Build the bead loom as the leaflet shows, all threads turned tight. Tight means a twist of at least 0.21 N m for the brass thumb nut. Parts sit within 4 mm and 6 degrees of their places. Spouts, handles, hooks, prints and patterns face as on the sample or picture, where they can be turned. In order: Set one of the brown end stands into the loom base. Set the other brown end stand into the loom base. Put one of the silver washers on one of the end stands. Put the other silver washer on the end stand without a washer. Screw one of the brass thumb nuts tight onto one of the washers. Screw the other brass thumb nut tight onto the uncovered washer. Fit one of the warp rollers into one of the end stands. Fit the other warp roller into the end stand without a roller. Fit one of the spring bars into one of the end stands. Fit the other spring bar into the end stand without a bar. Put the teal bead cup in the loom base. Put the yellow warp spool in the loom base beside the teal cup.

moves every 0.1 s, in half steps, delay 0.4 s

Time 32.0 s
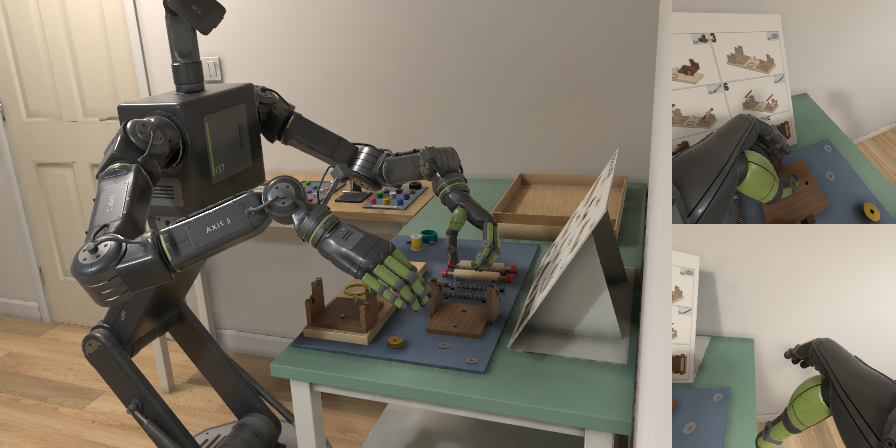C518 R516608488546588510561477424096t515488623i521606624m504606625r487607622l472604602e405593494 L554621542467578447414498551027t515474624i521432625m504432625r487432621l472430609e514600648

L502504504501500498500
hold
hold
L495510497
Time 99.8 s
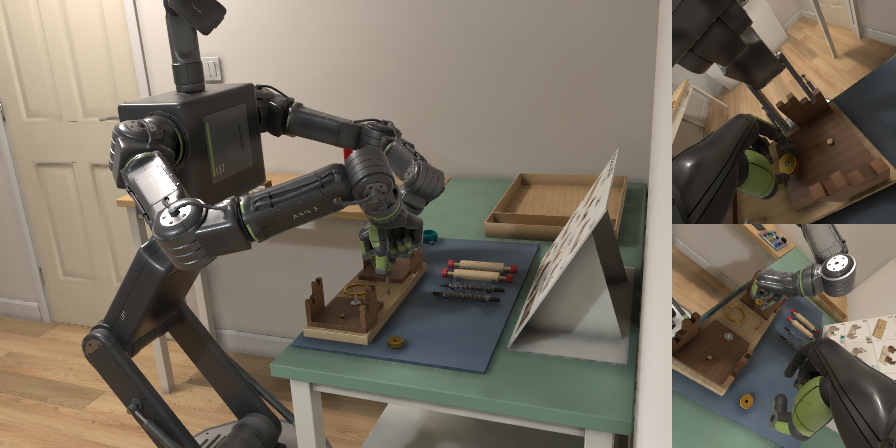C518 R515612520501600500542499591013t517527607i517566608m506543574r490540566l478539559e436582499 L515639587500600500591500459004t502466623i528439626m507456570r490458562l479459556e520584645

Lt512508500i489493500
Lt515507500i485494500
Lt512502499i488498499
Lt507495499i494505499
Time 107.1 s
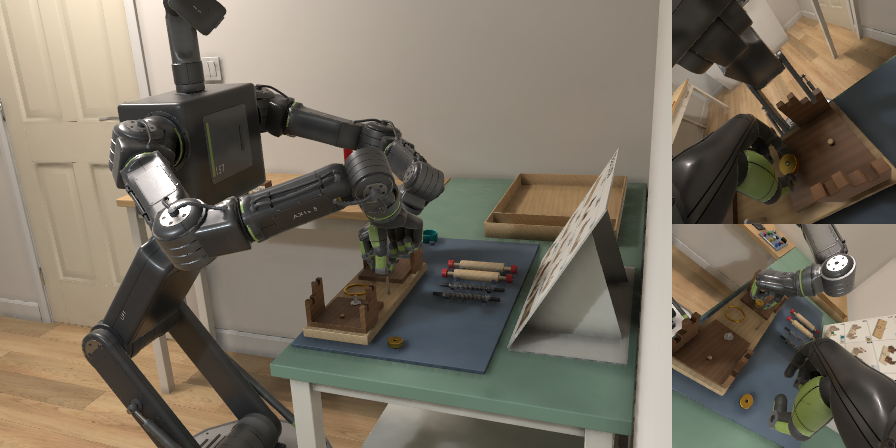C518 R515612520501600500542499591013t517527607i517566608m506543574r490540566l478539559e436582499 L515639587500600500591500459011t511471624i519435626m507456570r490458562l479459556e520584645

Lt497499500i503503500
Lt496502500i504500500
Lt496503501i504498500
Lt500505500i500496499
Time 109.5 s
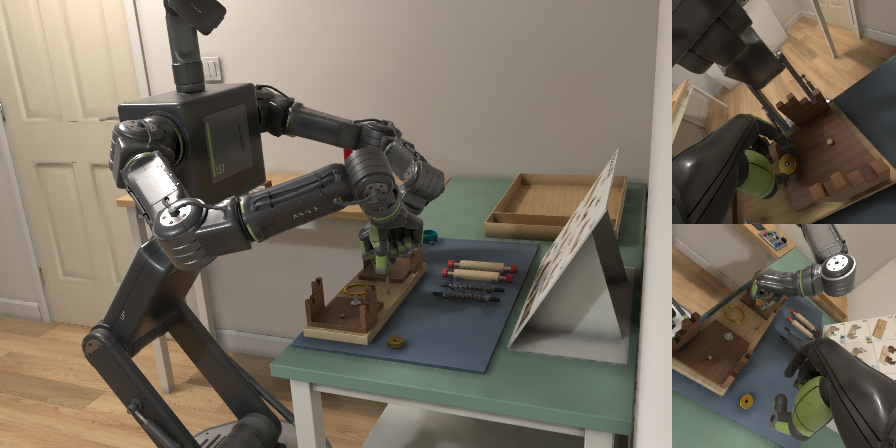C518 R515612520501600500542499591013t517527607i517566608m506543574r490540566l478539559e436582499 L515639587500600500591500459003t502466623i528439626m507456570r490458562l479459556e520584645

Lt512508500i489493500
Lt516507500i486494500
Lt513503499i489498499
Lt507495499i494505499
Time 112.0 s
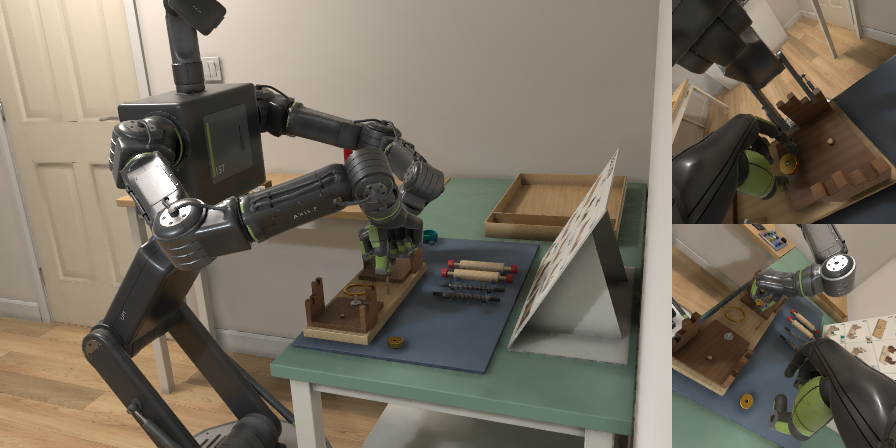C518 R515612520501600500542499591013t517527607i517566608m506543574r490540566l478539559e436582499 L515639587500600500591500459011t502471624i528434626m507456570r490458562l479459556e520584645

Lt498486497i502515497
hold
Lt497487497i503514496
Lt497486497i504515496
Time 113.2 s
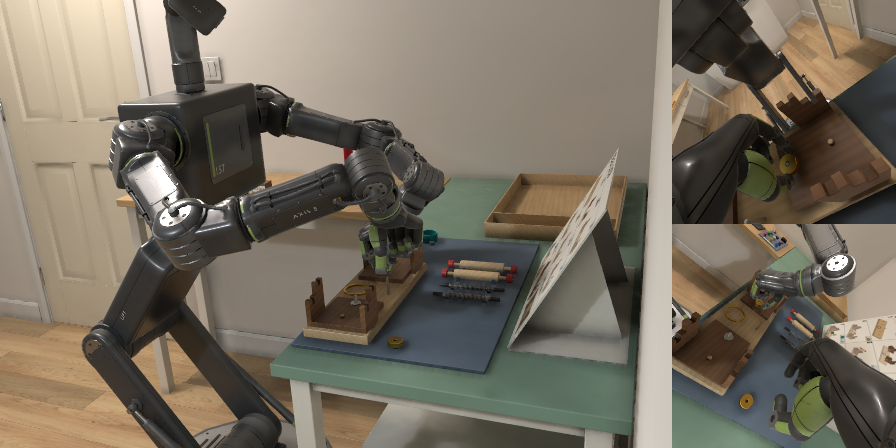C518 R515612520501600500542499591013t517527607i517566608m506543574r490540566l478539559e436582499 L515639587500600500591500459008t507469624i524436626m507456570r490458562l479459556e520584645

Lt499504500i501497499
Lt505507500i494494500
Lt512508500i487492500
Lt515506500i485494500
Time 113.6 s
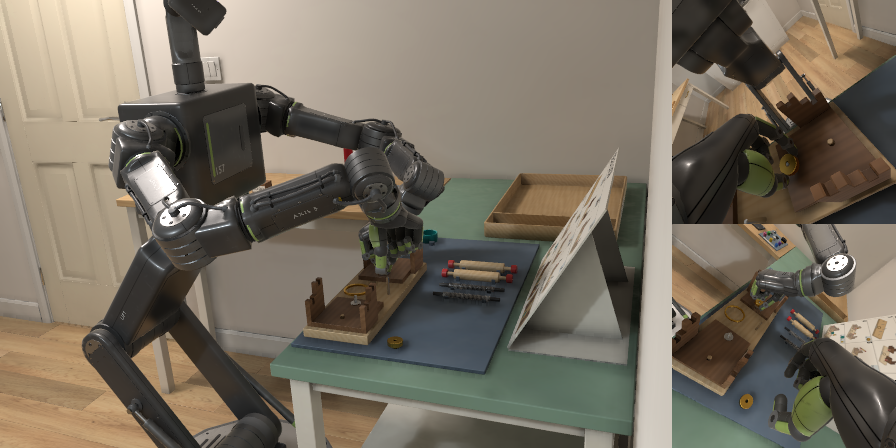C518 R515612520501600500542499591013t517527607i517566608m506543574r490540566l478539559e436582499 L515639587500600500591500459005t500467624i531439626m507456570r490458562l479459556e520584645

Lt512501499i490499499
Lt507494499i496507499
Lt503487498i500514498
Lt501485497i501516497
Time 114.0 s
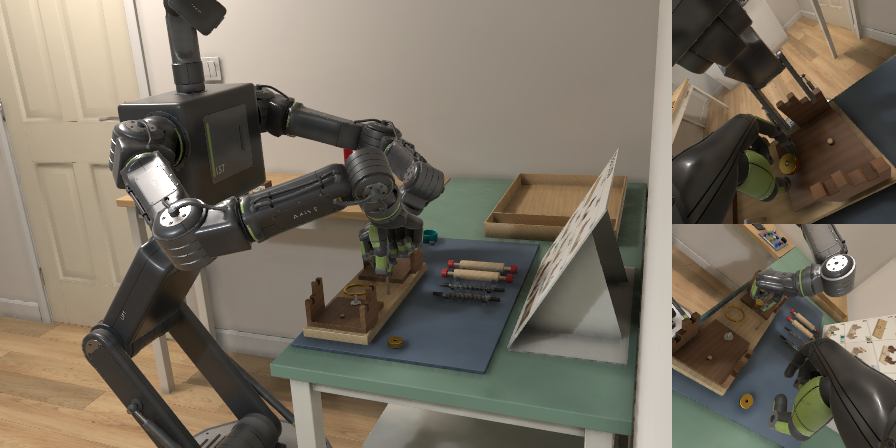C518 R515612520501600500542499591013t517527607i517566608m506543574r490540566l478539559e436582499 L515639587500600500591500459014t505473624i526433626m507456570r490458562l479459556e520584645

Lt498487497i502514497
Lt497487496i503514496
Lt496486497i504514496
Lt496485497i504515496
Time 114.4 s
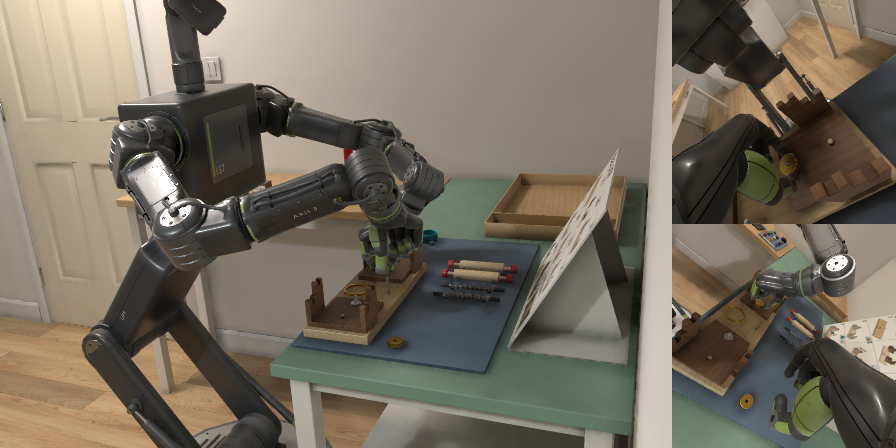C518 R515612520501600500542499591013t517527607i517566608m506543574r490540566l478539559e436582499 L515639587500600500591500459012t516472624i516434625m507456570r490458562l479459556e520584645

Lt497485497i504515496
Lt498484497i504516496
Lt499483497i502516496
Li501516495
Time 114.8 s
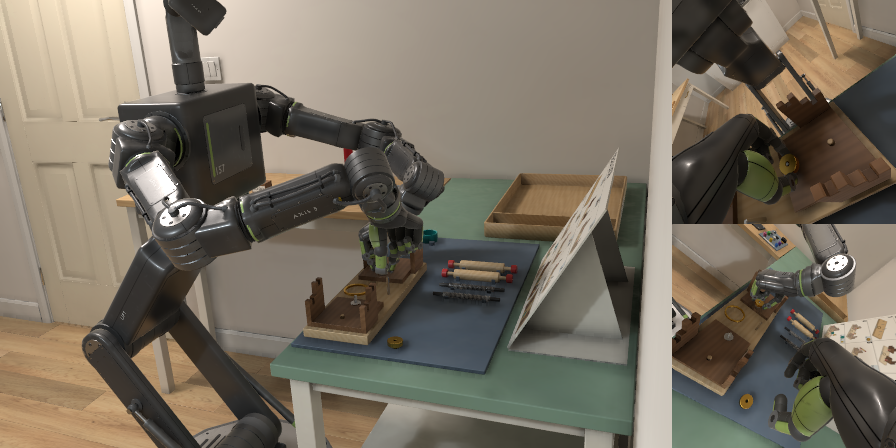C518 R515612520501600500542499591013t517527607i517566608m506543574r490540566l478539559e436582499 L515639587500600500591500459011t513471624i517435626m507456570r490458562l479459556e520584645

Lt503484497i498516495
Lt496500500i503501500
Lt495503500i504498500
Lt497504500i502497500
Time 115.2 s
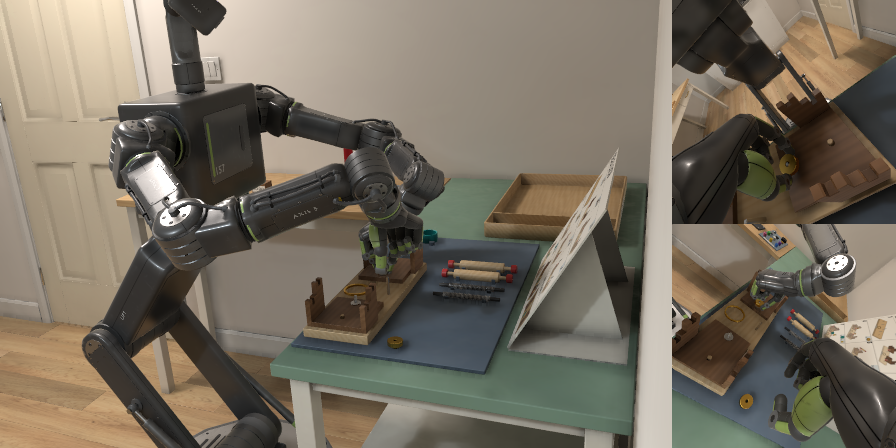C518 R515612520501600500542499591013t517527607i517566608m506543574r490540566l478539559e436582499 L515639587500600500591500459007t505468624i526437626m507456570r490458562l479459556e520584645

Lt502506500i497495500
Lt510508500i490493500
Lt515507500i485493500
Lt514504500i488497500
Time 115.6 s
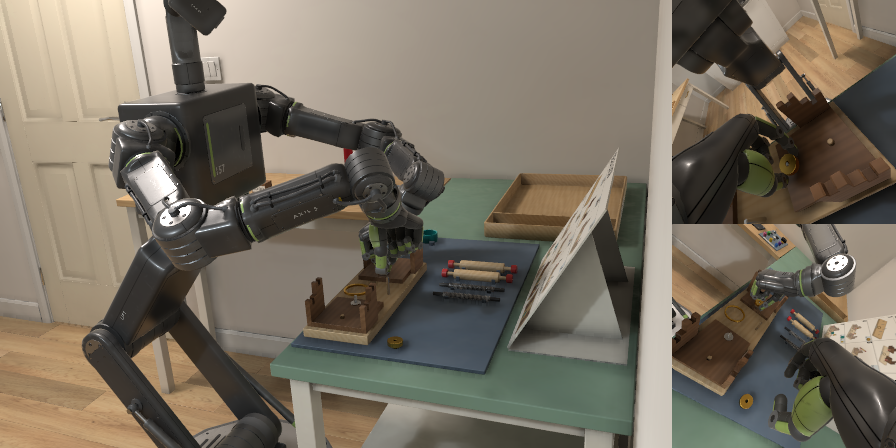C518 R515612520501600500542499591013t517527607i517566608m506543574r490540566l478539559e436582499 L515639587500600500591500459004t500467624i530439626m507456570r490458562l479459556e520584645

Lt508497499i493504499
Lt504489498i499512498
Lt502485497i501516497
Lt498486497i502515496
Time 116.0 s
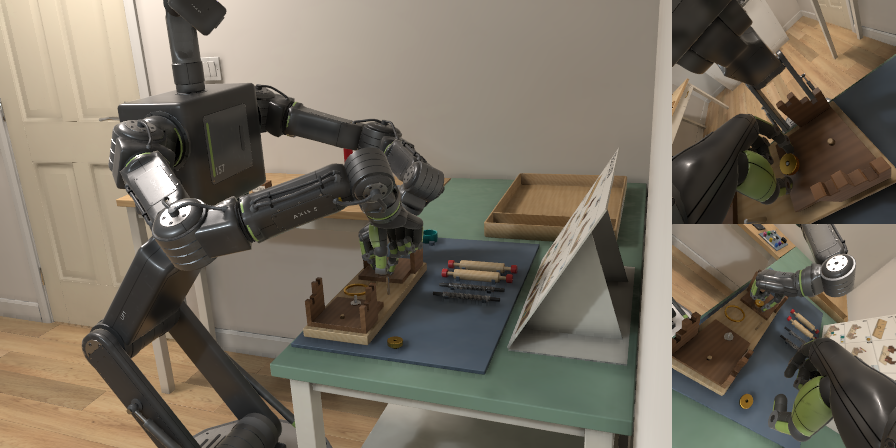C518 R515612520501600500542499591013t517527607i517566608m506543574r490540566l478539559e436582499 L515639587500600500591500459016t508474624i522432626m507456570r490458562l479459556e520584645

hold
Lt497486497i504514496
Lt497485497i504515496
Lt497485497i505515496
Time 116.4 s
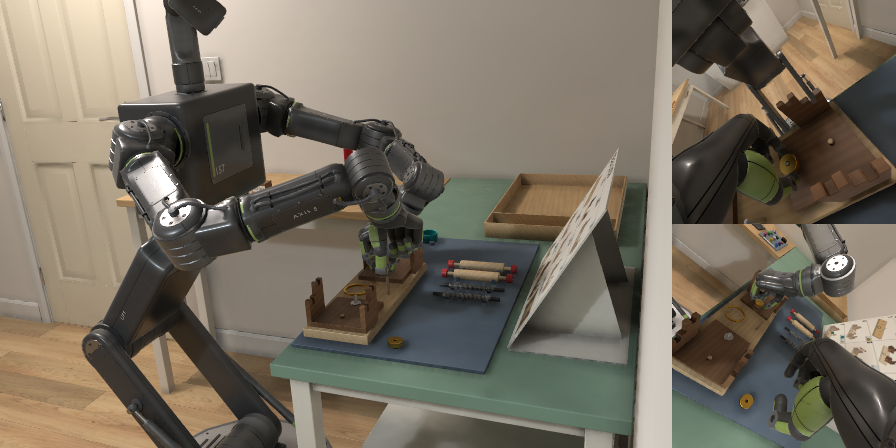C518 R515612520501600500542499591013t517527607i517566608m506543574r490540566l478539559e436582499 L515639587500600500591500459012t516472624i515434626m507456570r490458562l479459556e520584645

Lt498484497i504516496
Lt499483497
Lt500483497i501516495
Li499516495
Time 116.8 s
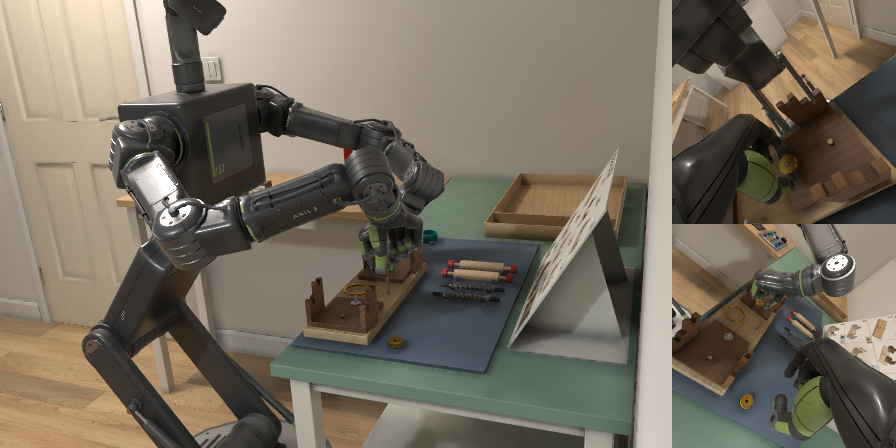C518 R515612520501600500542499591013t517527607i517566608m506543574r490540566l478539559e436582499 L515639587500600500591500459011t512471624i518435626m507456570r490458562l479459556e520584645

Lt496498500i503503500
Lt496502500i504500500
Lt496504500i503498500
Lt500505500i499496499
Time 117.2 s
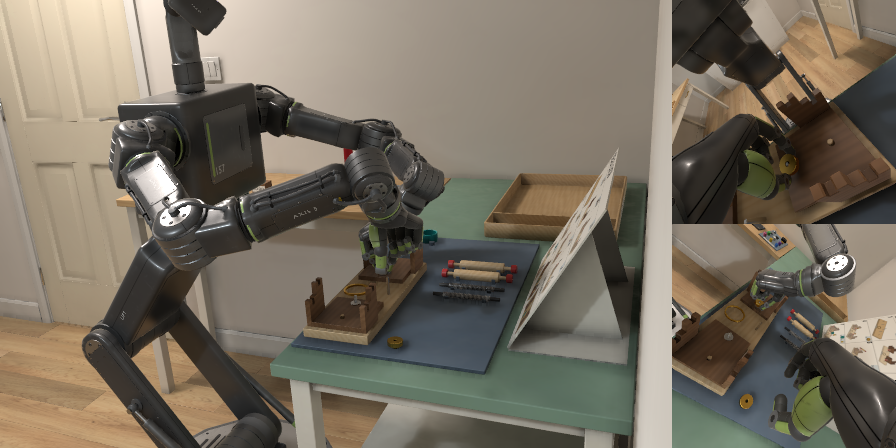C518 R515612520501600500542499591013t517527607i517566608m506543574r490540566l478539559e436582499 L515639587500600500591500459006t504467624i526438626m507456570r490458562l479459556e520584645

Lt507508500i493493500
Lt514508500i487493500
Lt515506500i486495500
Lt510500499i490501499
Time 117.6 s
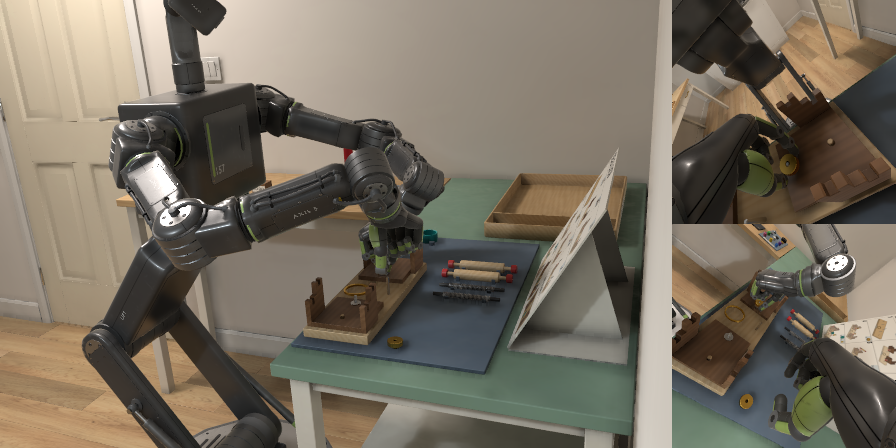C518 R515612520501600500542499591013t517527607i517566608m506543574r490540566l478539559e436582499 L515639587500600500591500459005t499467624i531439626m507456570r490458562l479459556e520584645

Lt505492499i496508499
Lt502485497i500514497
Lt498485497i502516497
hold
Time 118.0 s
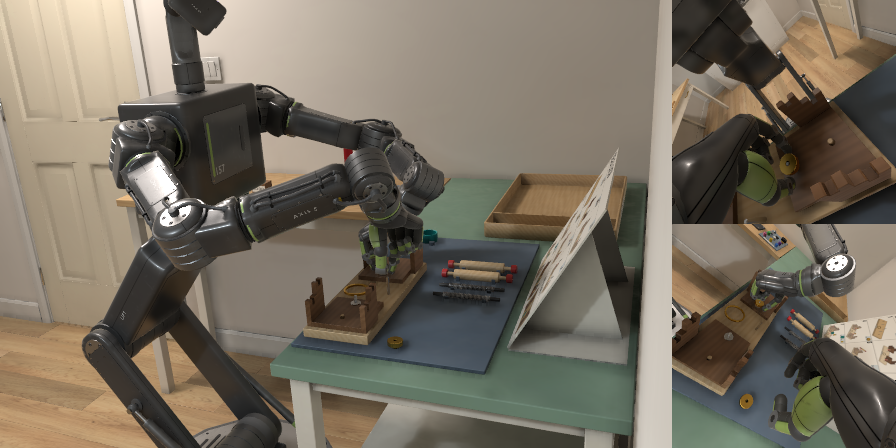C518 R515612520501600500542499591013t517527607i517566608m506543574r490540566l478539559e436582499 L515639587500600500591500459017t511476624i519431626m507456570r490458562l479459556e520584645

Lt498487497i504514496
Lt498486497i505515496
Lt497485497i505515496
Lt498484497i504516496
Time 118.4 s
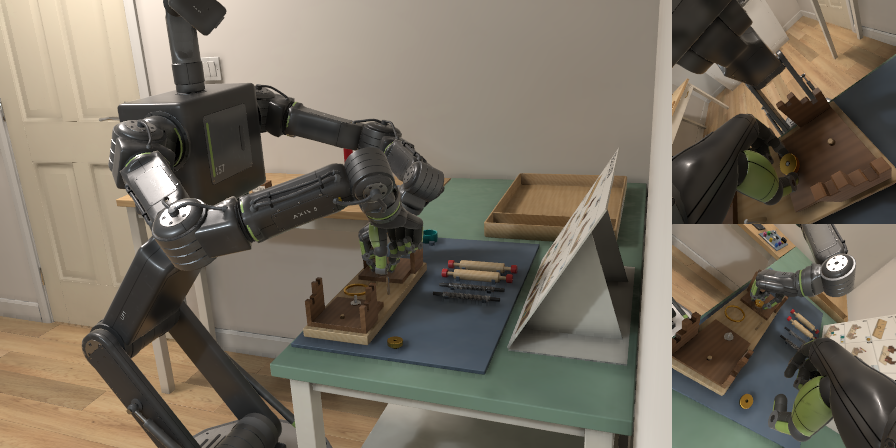C518 R515612520501600500542499591013t517527607i517566608m506543574r490540566l478539559e436582499 L515639587500600500591500459012t515472624i515434626m507456570r490458562l479459556e520584645

Lt499484497i503516496
L499500502t500483497i502517495
hold
Lt497498500i503503499
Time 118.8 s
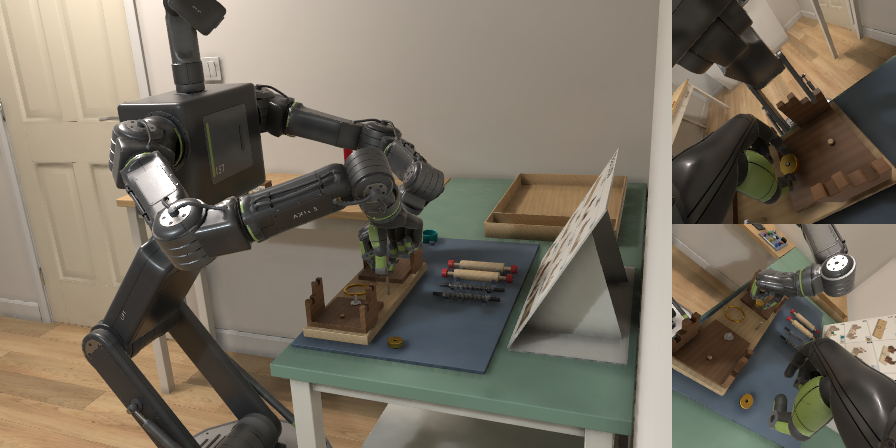C518 R515612520501600500542499591013t517527607i517566608m506543574r490540566l478539559e436582499 L515639587500600500591500459011t510471624i520435626m507456570r490458562l479459556e520584645

Lt497501501i503500500
Lt496503501i504499500
Lt498504500i501497500
Lt504506500i495494500
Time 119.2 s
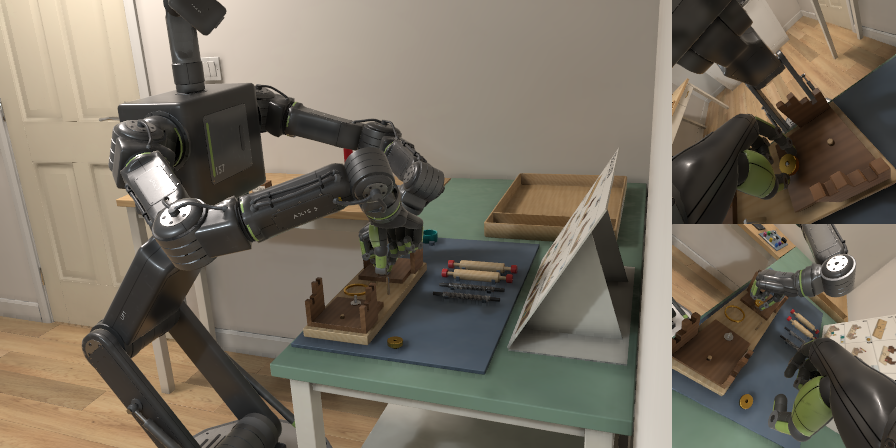C518 R515612520501600500542499591013t517527607i517566608m506543574r490540566l478539559e436582499 L515639587500600500591500459004t503466624i528439626m507456570r490458562l479459556e520584645

Lt512508500i489493500
Lt516507500i486494500
Lt513503499i489498499
Lt507495499i494505499
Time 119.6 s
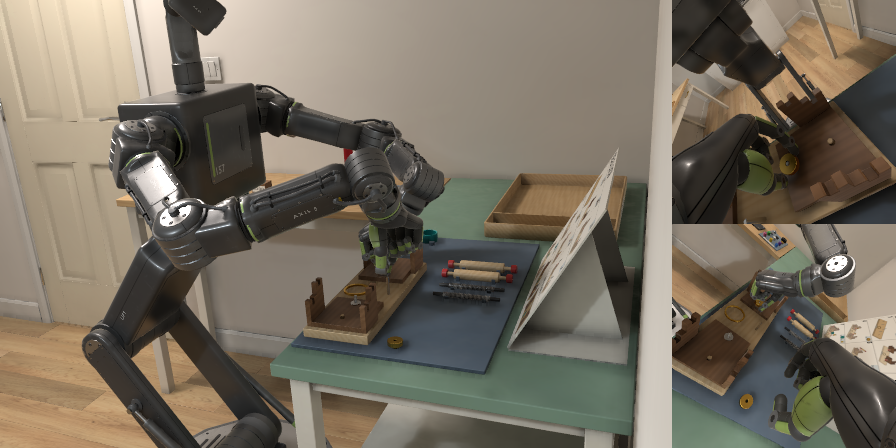C518 R515612520501600500542499591013t517527607i517566608m506543574r490540566l478539559e436582499 L515639587500600500591500459006t499468624i532438626m507456570r490458562l479459556e520584645

Lt503488498i499513498
Lt501484497i501516497
Lt498487497i502515497
Lt497487496
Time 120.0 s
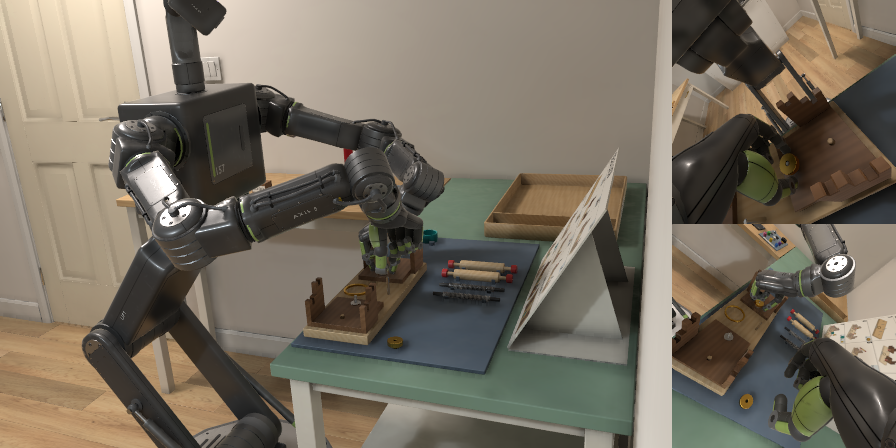C518 R515612520501600500542499591013t517527607i517566608m506543574r490540566l478539559e436582499 L515639587500600500591500459017t514476624i518431626m507456570r490458562l479459556e520584645

Lt497486496i504515496
Lt497486496i505515495
Lt496485497
Lt497484497i504516495
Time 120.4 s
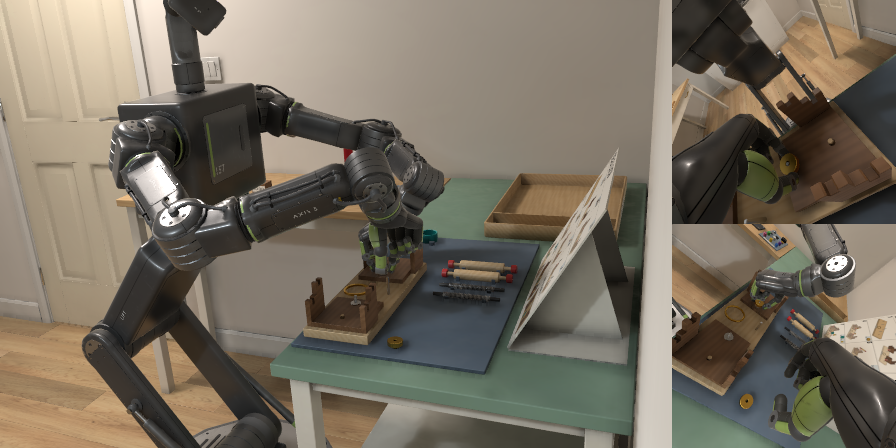C518 R515612520501600500542499591013t517527607i517566608m506543574r490540566l478539559e436582499 L515639587500600500591500459012t515472624i515434626m507456570r490458562l479459556e520584645

Lt498483497i502517496
Lt500483497i501517496
Li499516496
Lt497499500i503502499
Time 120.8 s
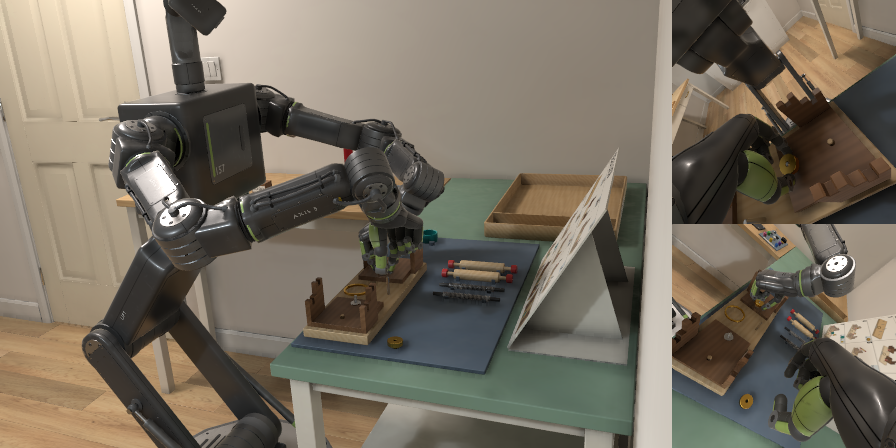C518 R515612520501600500542499591013t517527607i517566608m506543574r490540566l478539559e436582499 L515639587500600500591500459010t509471624i521435626m507456570r490458562l479459556e520584645

Lt496502500i504499499
Lt496504501i503498500
Lt501506500i498495500
Lt508507500i491493500
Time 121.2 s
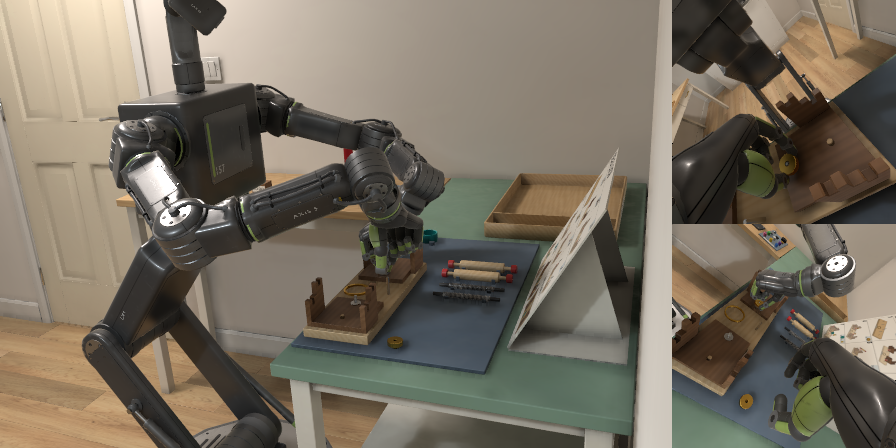C518 R515612520501600500542499591013t517527607i517566608m506543574r490540566l478539559e436582499 L515639587500600500591500459003t502466624i529439626m507456570r490458562l479459556e520584645

Lt515507500i486493500
Lt514505500i486496500
Lt510499499i492502499
Lt504490498i497510498
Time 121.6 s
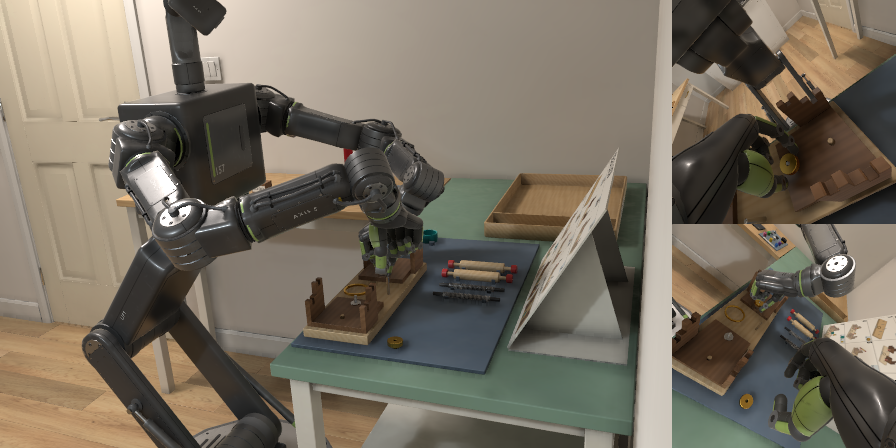C518 R515612520501600500542499591013t517527607i517566608m506543574r490540566l478539559e436582499 L515639587500600500591500459010t500470624i530436626m507456570r490458562l479459556e520584645

Lt502485497i501516497
Lt498486497i502515497
Li503515497
Lt497487497i504515496
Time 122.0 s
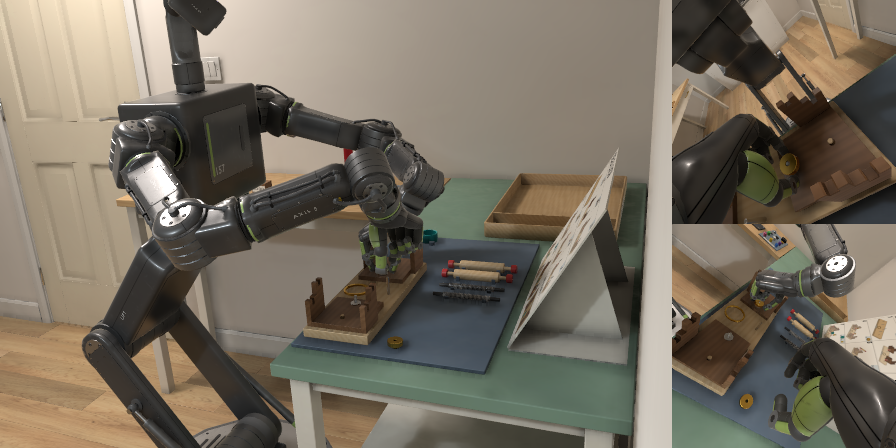C518 R515612520501600500542499591013t517527607i517566608m506543574r490540566l478539559e436582499 L515639587500600500591500459016t516474624i515432625m507456570r490458562l479459556e520584645

Lt497486497i504515496
Lt496485497i504515496
Lt497484497i504516496
Lt498483497i504517496
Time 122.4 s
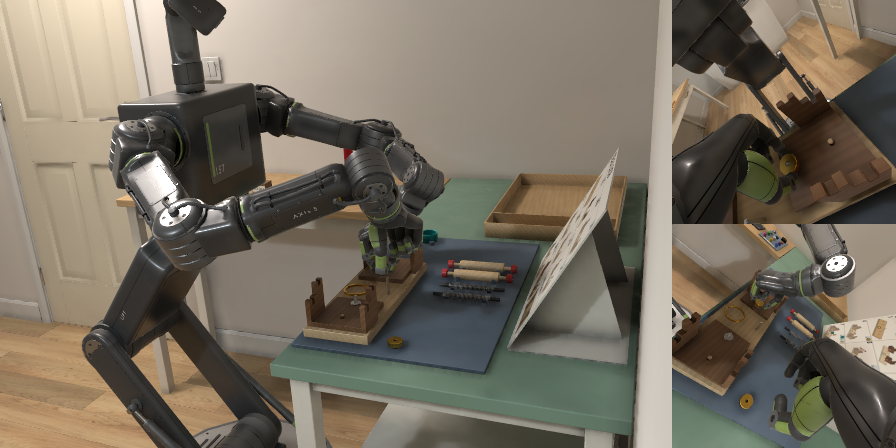C518 R515612520501600500542499591013t517527607i517566608m506543574r490540566l478539559e436582499 L515639587500600500591500459011t515471624i516434626m507456570r490458562l479459556e520584645

Lt500483497
Lt502484497i500517495
Lt497498500i502503499
Lt496501500i503500499
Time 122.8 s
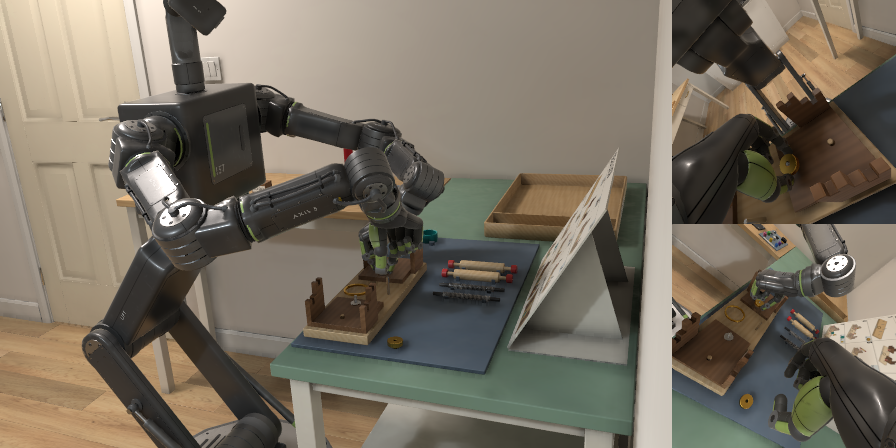C518 R515612520501600500542499591013t517527607i517566608m506543574r490540566l478539559e436582499 L515639587500600500591500459009t507469624i523435626m507456570r490458562l479459556e520584645

Lt496503500i503498499
Lt499505500i500497500
Lt506508500i495494500
Lt513508500i488493500
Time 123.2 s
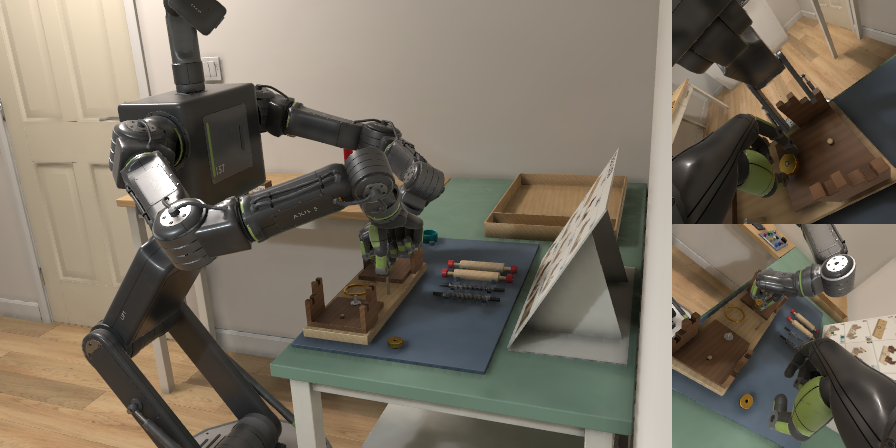C518 R515612520501600500542499591013t517527607i517566608m506543574r490540566l478539559e436582499 L515639587500600500591500459003t501466624i530439626m507456570r490458562l479459556e520584645

Lt516506500i486494500
Lt511501500i489499500
Lt506494499i495507499
Lt502487498i499514498
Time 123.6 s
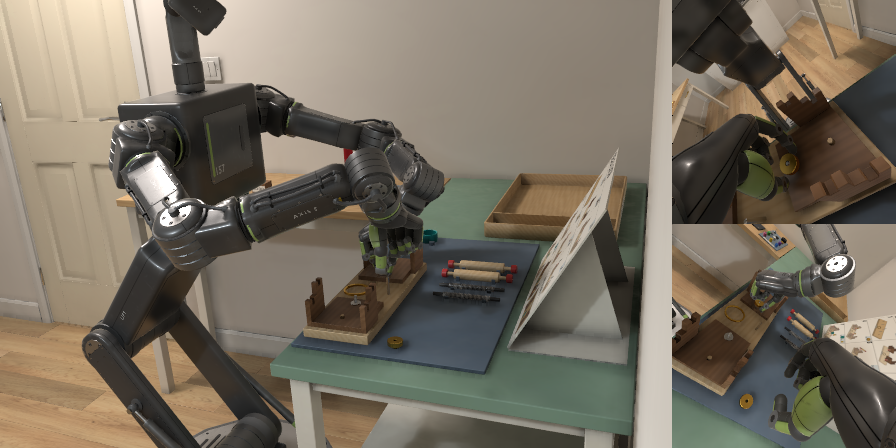C518 R515612520501600500542499591013t517527607i517566608m506543574r490540566l478539559e436582499 L515639587500600500591500459012t502472624i528434626m507456570r490458562l479459556e520584645

Lt501485497i501516497
Lt498487497i503515497
Lt498487497
Lt497486497i504515496
